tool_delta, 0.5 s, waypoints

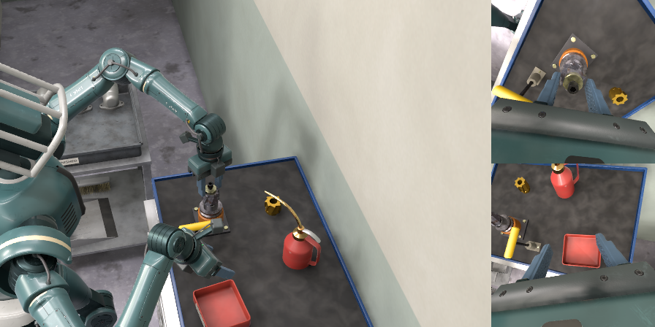R -30 1159 884, 48 80 36, 60 0 -80, 75. L -62 1227 1187, -1 100 0, 78 1 63, 44. Base. Camera 1366, 2 69 72, 100 -3 0

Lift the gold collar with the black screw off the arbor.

R500500500 L500500502500500500480
